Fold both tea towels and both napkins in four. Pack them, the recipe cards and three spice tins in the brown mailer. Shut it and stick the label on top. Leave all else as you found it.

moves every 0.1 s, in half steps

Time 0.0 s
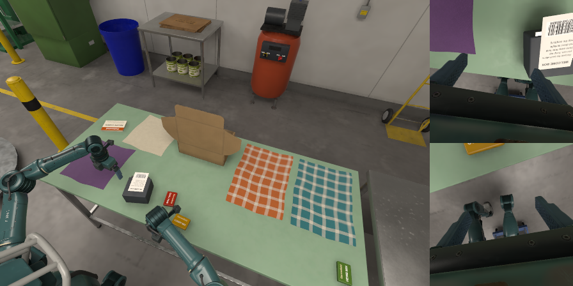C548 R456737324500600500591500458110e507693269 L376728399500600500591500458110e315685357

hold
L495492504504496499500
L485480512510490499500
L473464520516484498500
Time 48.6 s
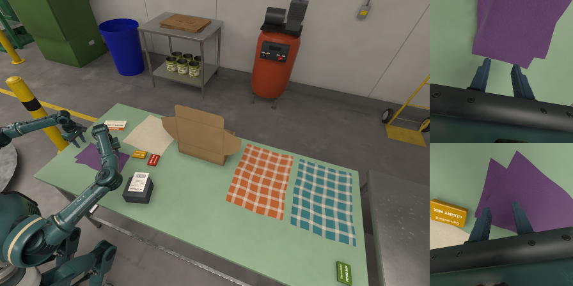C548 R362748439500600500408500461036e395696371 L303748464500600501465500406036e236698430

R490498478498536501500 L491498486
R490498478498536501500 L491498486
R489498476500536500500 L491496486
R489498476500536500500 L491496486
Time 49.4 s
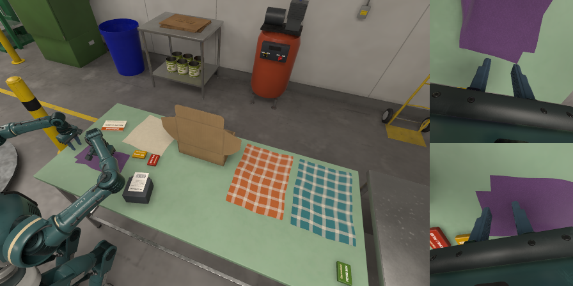C548 R358747429500600500401500512036e399694366 L299747459500600500465500406036e230697429

R490500478500532500500 L493500487
R491500480500528500500 L495500491
R495500485500524500500 L495500493
R496500489500516500500 L496500495
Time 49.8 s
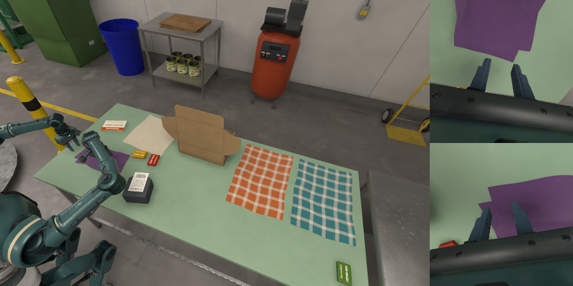C548 R356747425500600500405500532036e401693364 L298747457500600500465500406036e229697429

R498500494498508501500
hold
hold
R499502498500500500500
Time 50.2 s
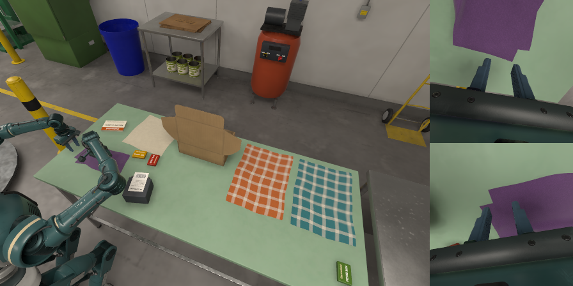C548 R356747425500600500407500536036e401693364 L298747456500600500465500406036e228697429

hold
R500500500
R500502500 L500502500
R498510501 L499510498
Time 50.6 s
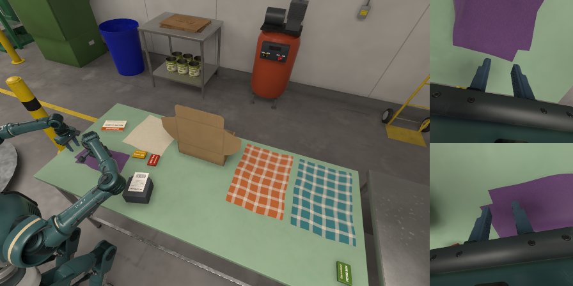C548 R356747424500600500407500536036e401693364 L298747456500600500465500406036e228697429

R499522498 L499520498
R499534496 L497532499
R499542496 L496542499
R497548497 L495546498e494516502
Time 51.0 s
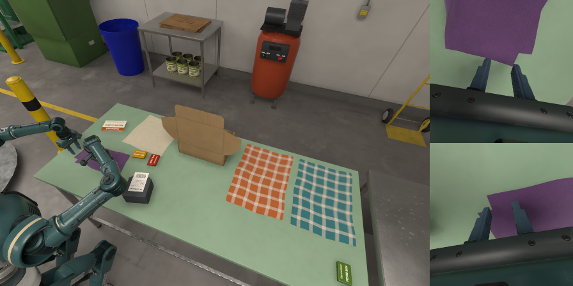C548 R356755424500600500407500536036e402696364 L297754456500600500465500406036e227700429

R497548497 L496544499e492516501
R499536496 L497534499e494512500
R499524498 L497524499e498508501
R500512500 L499510498
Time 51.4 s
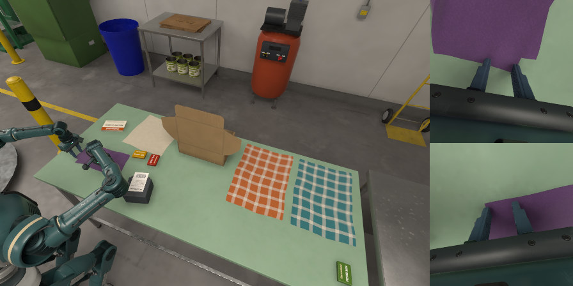C548 R355762423500600500407500536036e402699364 L297761456500600500465500406036e227703429

hold
L500500500
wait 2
R500502500 L500504500
R500506500 L500506500
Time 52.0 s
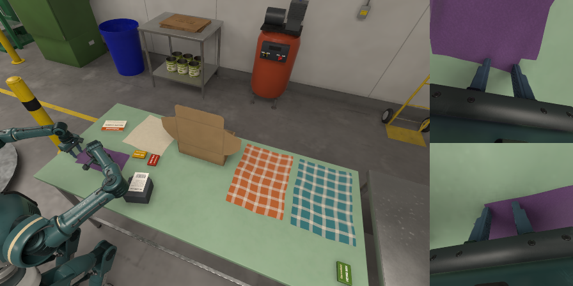C548 R355762423500600500407500536036e402699364 L296761456500600500465500406036e226703429

R500508500 L500508500
R500508500 L500508500
R500510500 L500510500
hold
hold
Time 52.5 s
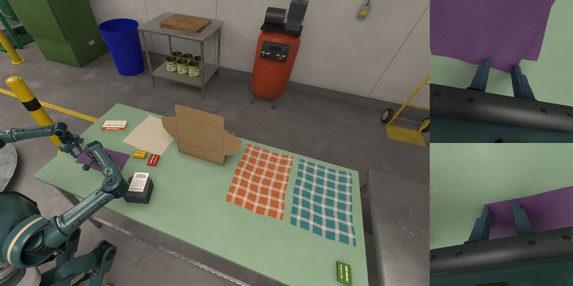C548 R355763423500600500407500536036e402700365 L297762456500600500465500406036e227703430

hold
R500508500
hold
hold
L500508500
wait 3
L500508500498500501500
hold
L500510500
hold
hold
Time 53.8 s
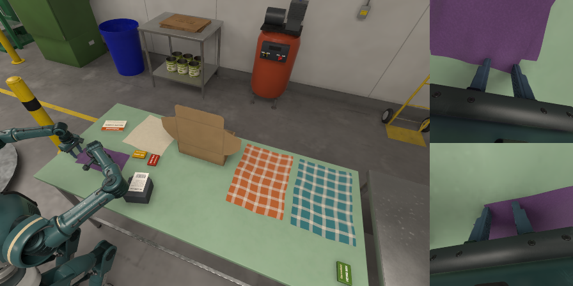C548 R355763423500600500407500536036e402700365 L297762456500600500465500406036e227704430

R500508500500500500492 L500510500500500500492
hold
L500508500
hold
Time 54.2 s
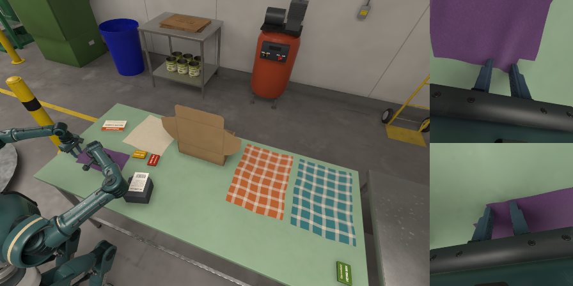C548 R355763423500600501407500535029e402700365 L297762456500600500465500406029e226704429

R502510499498500501494 L498510501499500503494
hold
R502508499
hold
R500508500499500498493 L498510501500500500494
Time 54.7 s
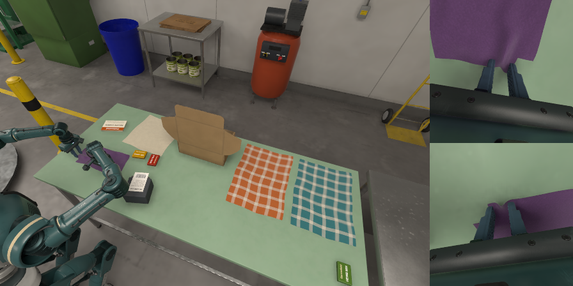C548 R355763423500600500407500536024e402700365 L297762456500600500465500406023e227704430

hold
hold
R502510499498500501500 L498508501
R502510499498500501493 L498510501499500503493
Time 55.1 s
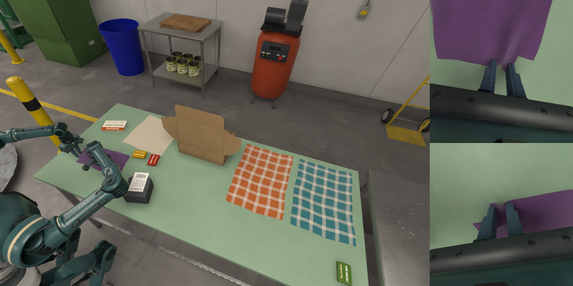C548 R355763423501600500407500536017e402700365 L297762456501600500465500406018e226704429

R502508499
hold
hold
R502510499500500500496 L498510501499500503497
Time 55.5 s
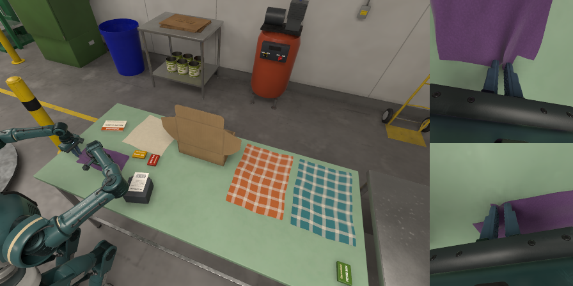C548 R355763423500600500407500536008e402700365 L297762456500600500465500406007e227704430

L498510501499500503497
hold
R501508497497500499500
L497510499500500500495
hold
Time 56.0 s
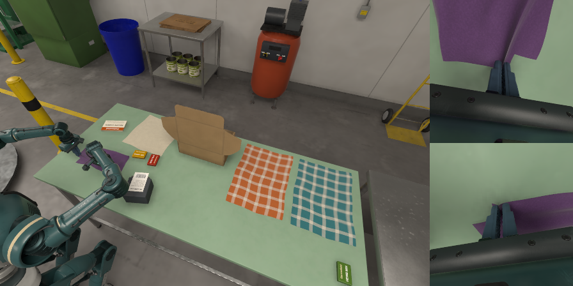C548 R355763423500600500407500536006e402700365 L297762456501600500465500406002e227704430

R502510499
L496510501
hold
R504508499
L496510501499500503500
hold
R502510499
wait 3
R502508499
hold
L496512501
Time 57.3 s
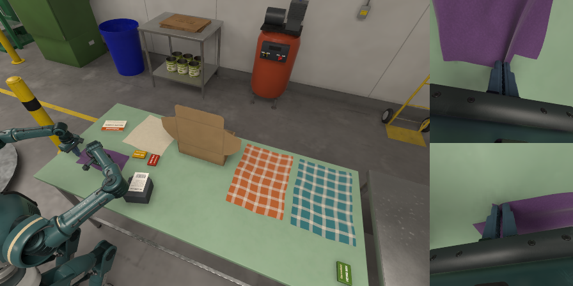C548 R355763423500600500407500536006e402700365 L297762456501600500465500406002e226704430

R502510499
L496510501
hold
R502508499
hold
hold
hold
R502510499
hold
hold
R502508499
hold
hold
R502510499
hold
hold
R502508499
L496512501
hold
R502510499 L496510501
hold
hold
hold
R502508499
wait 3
R502510499
hold
hold
R502508499
hold
hold
R502510499
hold
hold
R502508499
hold
hold
L496512501
hold
hold
R501502502500500500500
hold
R501502502500500500495
R500502500
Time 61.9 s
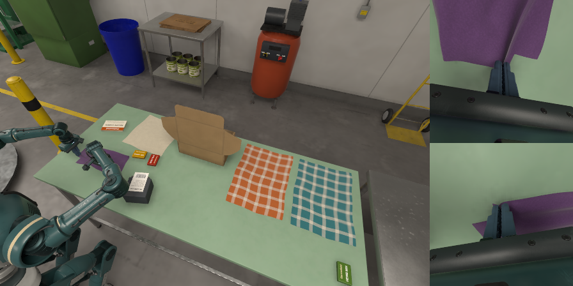C548 R355762423500600501407500536002e402700365 L297762456501600500465500406002e226704430

hold
hold
R503502501
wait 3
R502502499500500500510
R502502499500500500508
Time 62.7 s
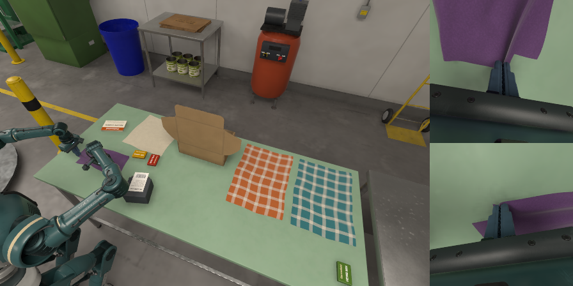C548 R355762424500600501407499536004e402700365 L297762456501600500465500406002e226704430

hold
hold
hold
hold
R501500502499500498495
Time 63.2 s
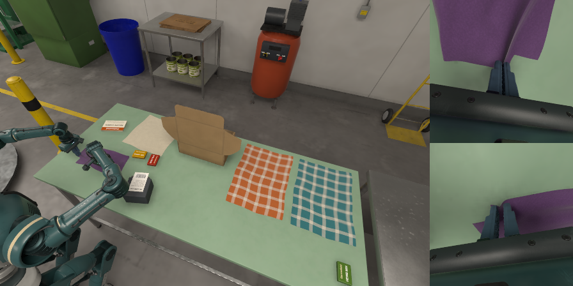C548 R355763423500600501407500536010e402700364 L297762456501600500465500406002e226704430

R501500502500500500495
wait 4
R502502499
hold
hold
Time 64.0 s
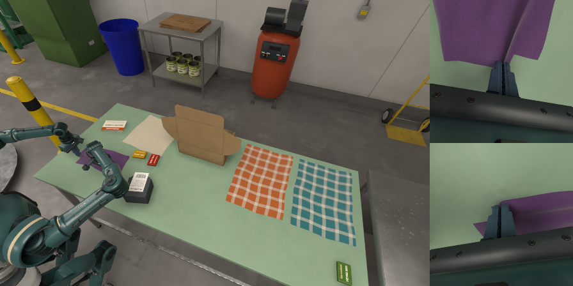C548 R355762424500600501407499536003e402700364 L297762456501600500465500406002e226704430

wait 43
R502500499497500499500 L500504500
R503496501495500498500 L504494499
R503486503497498497500 L507482502
R505476507497496499500 L510470503502498499500
